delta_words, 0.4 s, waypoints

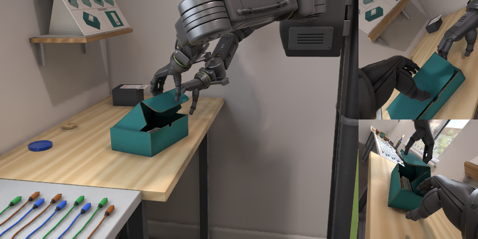R 5 358 1384, -32 89 -33, -74 -45 -50, 60, tips 12 3 105, 18 76 106, 3 75 105, -11 76 102, -23 78 91. L -42 284 1267, -10 99 9, 72 13 -68, 60, tips 13 -3 105, 18 -76 106, 3 -75 106, -11 -76 102, -23 -77 91. Base. Camera 1221, -1 28 96, 100 3 0

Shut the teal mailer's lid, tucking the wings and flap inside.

R left 1 down 18 near 2 close 1t500500500i500500500m500500500r500500500l500500500 L left 3 down 2 away 2 tipaway 2 tipleft 2 close 1t500500500i499502500m500500500r500500500l500500500 B500500500
